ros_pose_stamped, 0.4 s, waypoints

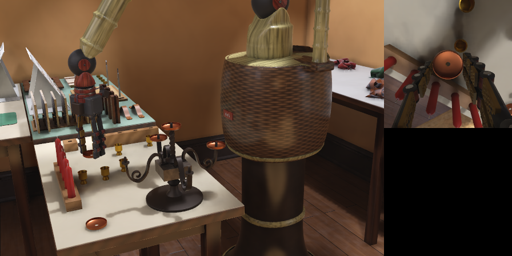R 682 -48 869, 1 -1 -100, -54 84 -1, 54. Base. Camera 958 1289 1378, -41 -86 -32, -90 44 -3
pose: {position: {x: 0.6821, y: -0.0479, z: 0.8694}, orientation: {x: -0.283, y: 0.959, z: -0.005, w: 0.001}}
gripper: {position: 0.0540}
base: {forward: 0.0000, left: 0.0000, turn_left: 0.000}

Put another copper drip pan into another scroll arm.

pose: {position: {x: 0.6708, y: 0.0902, z: 0.9435}, orientation: {x: -0.282, y: 0.959, z: -0.002, w: -0.001}}
gripper: {position: 0.0446}
base: {forward: -0.0001, left: 0.0000, turn_left: 0.000}
